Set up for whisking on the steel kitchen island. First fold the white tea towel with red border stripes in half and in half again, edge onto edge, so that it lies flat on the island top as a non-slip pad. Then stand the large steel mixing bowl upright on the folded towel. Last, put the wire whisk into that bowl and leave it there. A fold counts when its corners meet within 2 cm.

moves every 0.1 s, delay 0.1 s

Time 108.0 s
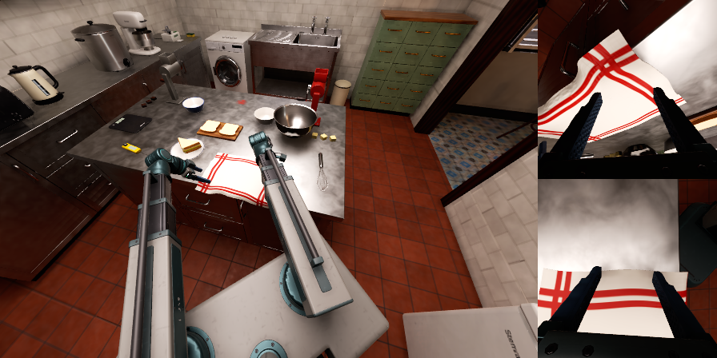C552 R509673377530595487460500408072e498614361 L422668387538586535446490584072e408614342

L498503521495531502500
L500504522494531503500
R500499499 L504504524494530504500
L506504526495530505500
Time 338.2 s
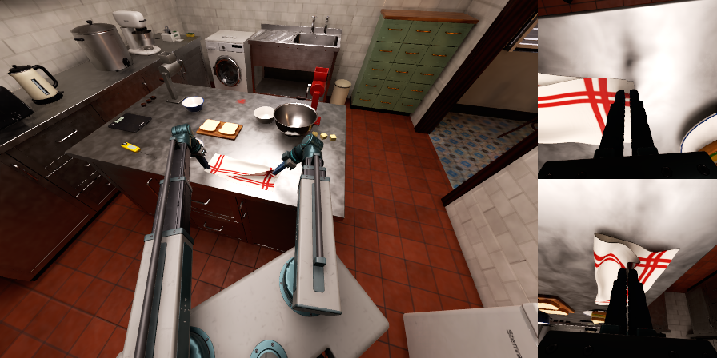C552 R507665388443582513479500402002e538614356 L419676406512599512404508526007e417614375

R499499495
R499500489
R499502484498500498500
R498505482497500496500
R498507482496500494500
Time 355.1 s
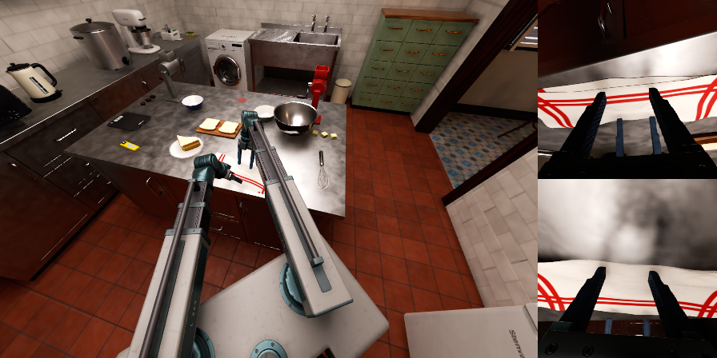C552 R470673407485594470589500455059e486614401 L459669382521588542410500544060e447614330

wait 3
R500499499501500500490
R500499499501500500490
R500499499501500500490
hold
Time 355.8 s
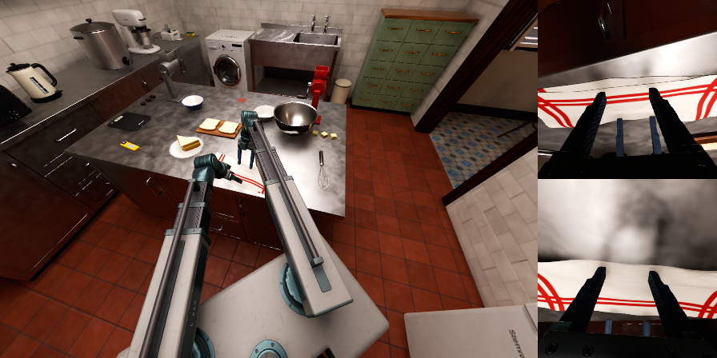C552 R470673407485595471589500455055e486614401 L459669382521588542410500544060e447614330

R500499500501500500490
R500499500501500500490
R499499500501500500490
R499499500501500500490
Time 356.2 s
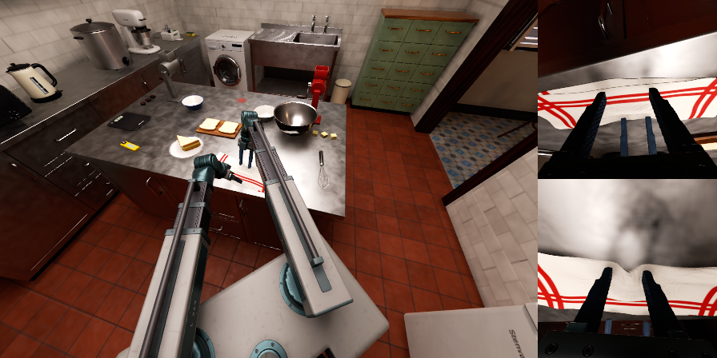C552 R470673407485595471589500455035e486614401 L459669382521588542410500544060e447614330

R500499500501500500490
R500499500500500500490
R500499500500500500490
R500498499499500501490
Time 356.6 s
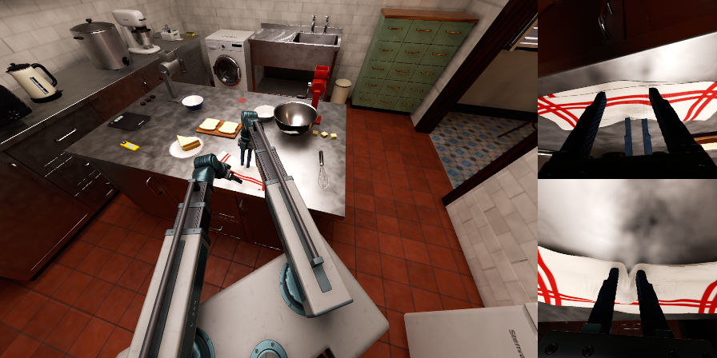C552 R469673407485594471589500455015e486614401 L459669382521588542410500544060e447614330

R500497499498500502492
R500497499498500501493
R500497499
R500497499500500500495
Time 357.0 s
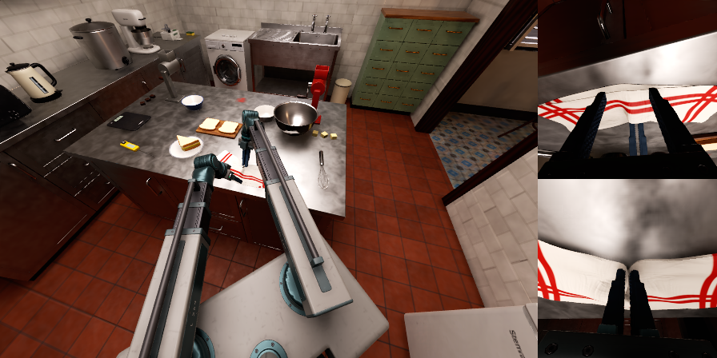C552 R470673406484593468589500455006e486614402 L459669381521588542410500544060e447614330

hold
R500498499
hold
hold
hold
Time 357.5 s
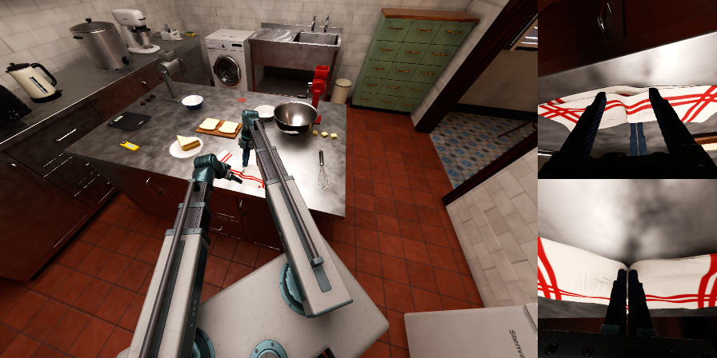C552 R470673406484593468589500455002e487614402 L459669381521588542410500544060e447614330

L500499502500503500500
L501499506499506501500
L501501508498504501500
L501503507496501502500
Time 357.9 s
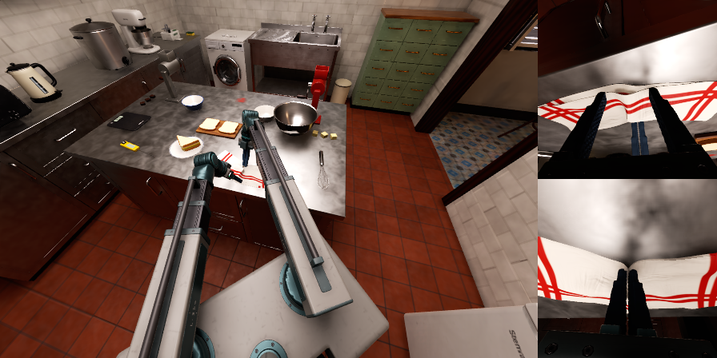C552 R470673406484593468589500455002e487614402 L459670384523589540413500549060e447614334

L501505504494500503500
L500505503494500504500
L499503501
L500500499499500501500
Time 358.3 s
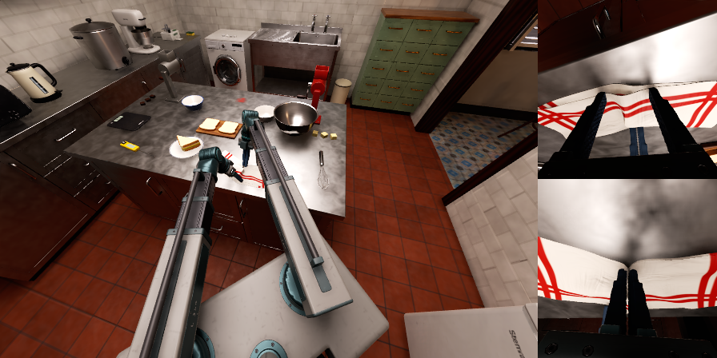C552 R469673406484593468589500455002e486614402 L459672386519593533413500549060e449614340

hold
L500499499
hold
R500498499499500500500 L500500499498500501500
R500498499499500501500 L500502499497500501500
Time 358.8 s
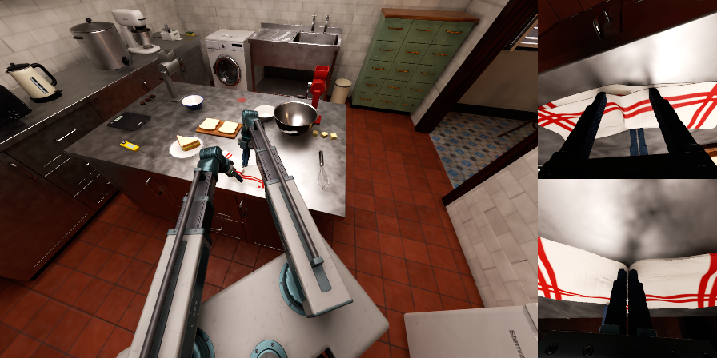C552 R469673406484593468589500455002e486614402 L459673385517594531413500549060e449614340

R500498499 L500501500497500501500
L500500499498500501500
hold
L500500499499500501500
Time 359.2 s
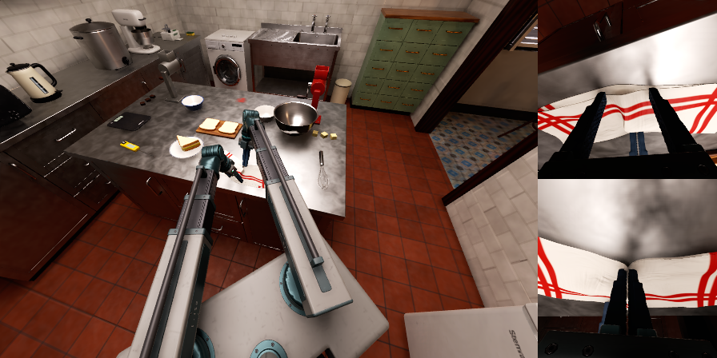C552 R469672406483593468589501455002e487614403 L459673386516594529413500549060e450614342

hold
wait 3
L500500499499500500490
L500500499499500500490
L500500499500500500490
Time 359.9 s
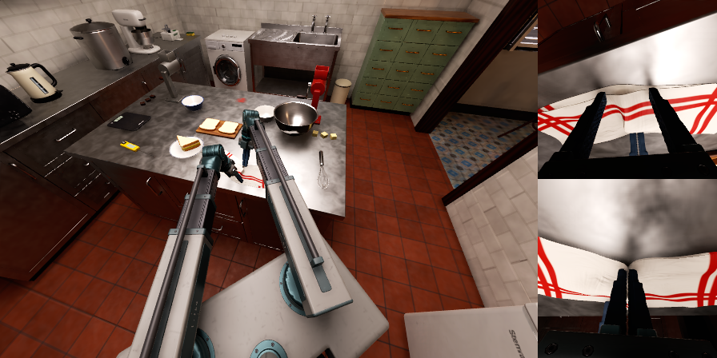C552 R469672407483593468589501455002e487614403 L459673386515595528413500549060e450614343

hold
hold
L500500499499500500490
L500500499499500500490
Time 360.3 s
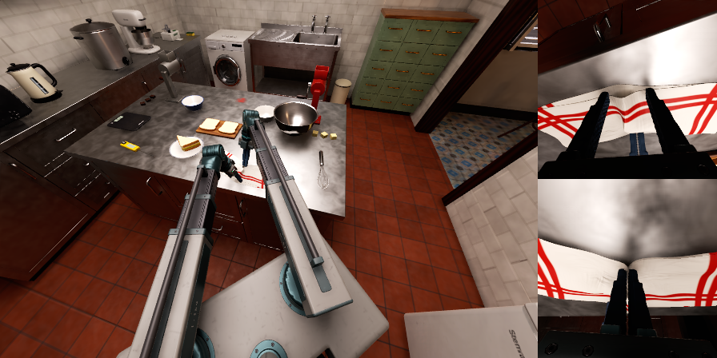C552 R469672407483593468589501455002e487614403 L459673386515595528413500549045e450614343

L500500499500500500490
L500500499500501500490
L501500500500501500490
L500500500499500500490
